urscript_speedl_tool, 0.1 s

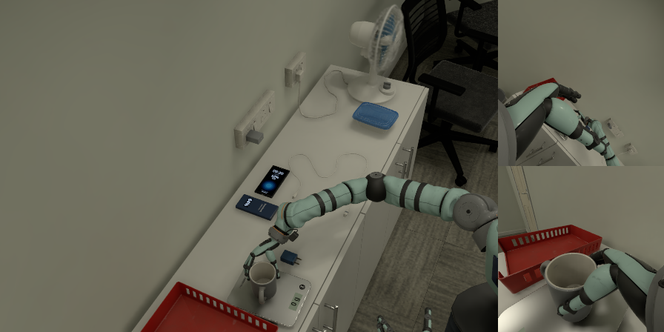R -47 1364 940, 1 74 -67, -100 0 -1, 72, tips 12 -5 105, 17 80 105, 3 79 106. L 259 1040 602, -8 -6 100, 98 -19 6, 81, tips 13 10 103, 18 -89 104, 3 -89 105. Camera 1453, -4 69 72, 100 6 0

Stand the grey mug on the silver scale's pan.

speedl(in_tool([-0.013, 0.002, 0.015, 0.00, 0.00, 0.00]), a=5) # right
rq_move(75) # right
set_thumb([0.000, 0.000, 0.000]) # right
set_index([0.000, 0.000, 0.000]) # right
set_middle([0.000, 0.000, 0.000]) # right
speedl(in_tool([0.000, 0.000, 0.000, 0.00, 0.00, 0.00]), a=5) # left
rq_move(0) # left
set_thumb([0.000, 0.000, 0.000]) # left
set_index([0.000, 0.000, 0.000]) # left
set_middle([0.000, 0.000, 0.000]) # left
